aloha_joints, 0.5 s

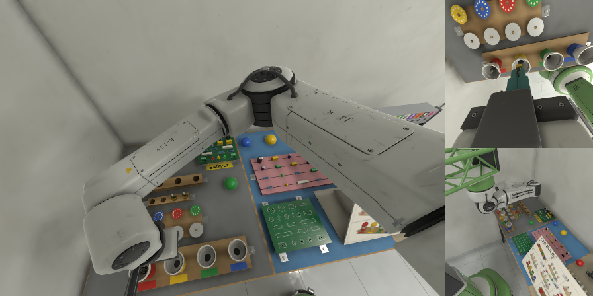R joints 18 82 -105 112 -103 79 -59, 625 240 147, 0 0 -100, -41 -91 0, 5. Torso joints 540. Base. Camera 506 153 616, 53 -35 -77, -55 -83 0
[0.313, 1.426, -1.826, 1.956, -1.803, 1.387, -1.038, 0.05, 0.540, 0.000, 0.000, 0.000]

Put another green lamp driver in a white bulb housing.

[0.299, 1.411, -1.832, 1.982, -1.820, 1.395, -0.995, 0.07, 0.539, 0.000, 0.000, 0.000]
